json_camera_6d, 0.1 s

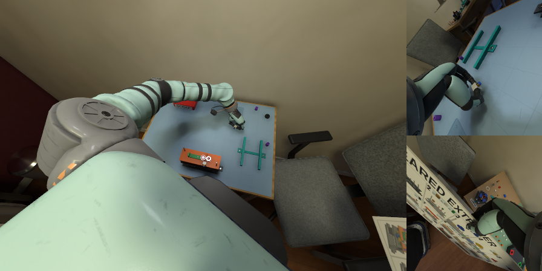R 556 302 94, -46 40 79, 88 27 38, 0, tips 13 33 103, 18 43 105, 4 43 104. L 166 -41 761, 4 48 88, -81 -49 31, 4, tips 15 -26 90, 15 -49 92, 5 -37 56. Base. Head 39 58. Camera 674, -4 -48 -87
{"right": {"position": [0.556, 0.302, 0.094], "rotation": [0.069, -0.876, 0.477, 0.884, 0.275, 0.377], "gripper": 0.000, "thumb": [0.013, 0.033, 0.103], "index": [0.018, 0.043, 0.105], "middle": [0.004, 0.043, 0.104]}, "left": {"position": [0.166, -0.041, 0.761], "rotation": [-0.579, 0.728, -0.367, -0.814, -0.492, 0.309], "gripper": 0.004, "thumb": [0.015, -0.026, 0.090], "index": [0.015, -0.049, 0.092], "middle": [0.005, -0.037, 0.056]}, "base": [0.000, 0.000, 0.000], "head": [0.685, 1.015]}

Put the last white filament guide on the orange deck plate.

{"right": {"position": [0.556, 0.302, 0.094], "rotation": [0.069, -0.876, 0.477, 0.883, 0.276, 0.380], "gripper": 0.000, "thumb": [0.019, 0.070, 0.078], "index": [0.015, 0.022, 0.092], "middle": [0.004, 0.029, 0.095]}, "left": {"position": [0.148, -0.029, 0.741], "rotation": [-0.802, 0.537, -0.259, -0.595, -0.689, 0.413], "gripper": 0.000, "thumb": [0.015, -0.032, 0.088], "index": [0.016, -0.043, 0.089], "middle": [0.005, -0.037, 0.054]}, "base": [0.000, 0.000, 0.000], "head": [0.684, 1.015]}
